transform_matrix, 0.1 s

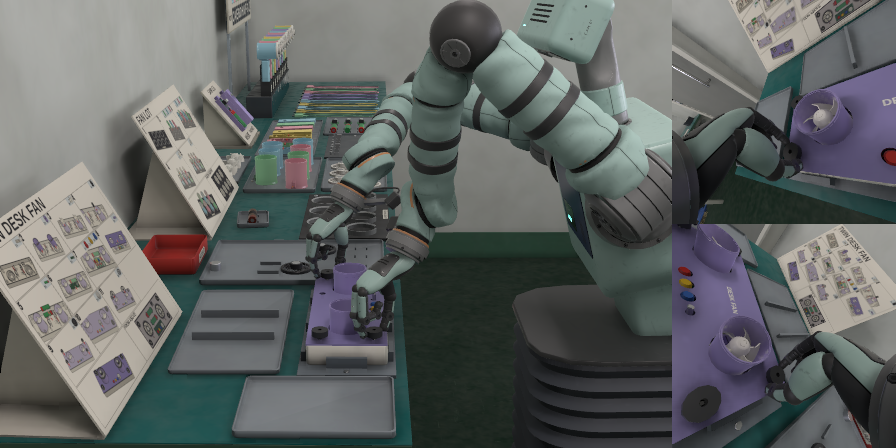R 525 -109 58, 0 0 -100, 82 57 0, 15, tips 13 20 104, 13 59 105, 6 37 62. L 446 147 59, 0 0 -100, -77 -64 0, 15, tips 13 -20 104, 13 -58 105, 5 -37 62. Base. Camera 453 1460 618, 3 -96 -29, -100 -3 -1
right matrix: -0.571 0.821 -0.001 0.525 0.821 0.571 -0.003 -0.109 -0.002 -0.002 -1.000 0.058; gripper: 0.015; thumb: 0.013 0.020 0.104; index: 0.013 0.059 0.105; middle: 0.006 0.037 0.062
left matrix: 0.639 -0.769 -0.002 0.446 -0.769 -0.639 0.001 0.147 -0.001 0.001 -1.000 0.059; gripper: 0.015; thumb: 0.013 -0.020 0.104; index: 0.013 -0.058 0.105; middle: 0.005 -0.037 0.062
base: 0.000 0.000 0.000

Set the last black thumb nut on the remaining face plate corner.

right matrix: -0.571 0.821 0.000 0.520 0.821 0.571 -0.003 -0.101 -0.002 -0.002 -1.000 0.058; index: 0.012 0.059 0.105; middle: 0.005 0.037 0.062
left matrix: 0.639 -0.769 -0.001 0.440 -0.769 -0.639 0.001 0.154 -0.002 0.000 -1.000 0.058; index: 0.013 -0.059 0.105; middle: 0.005 -0.037 0.063
